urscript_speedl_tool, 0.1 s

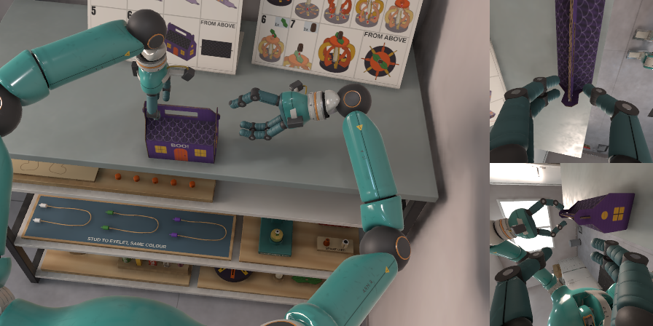R 30 793 735, -94 32 8, 32 95 -2, 59, tips 0 -38 145, 12 37 146, -12 38 146. L -154 819 787, -1 99 15, -9 15 -98, 35, tips 0 26 145, 12 -25 147, -12 -25 146. Base. Camera 970, 4 79 61, 100 -5 0

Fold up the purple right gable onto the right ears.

speedl(in_tool([0.000, 0.000, 0.000, 0.00, 0.00, 0.00]), a=5) # right
rq_move(136) # right
set_thumb([0.000, 0.000, 0.000]) # right
set_index([0.000, 0.000, 0.000]) # right
set_middle([0.000, 0.000, 0.000]) # right
speedl(in_tool([-0.002, 0.030, -0.113, 0.00, 0.00, 0.00]), a=5) # left
rq_move(182) # left
set_thumb([0.000, 0.009, 0.001]) # left
set_index([0.000, 0.000, 0.000]) # left
set_middle([0.000, 0.000, 0.000]) # left
set_base([0.000, 0.000, 0.00])
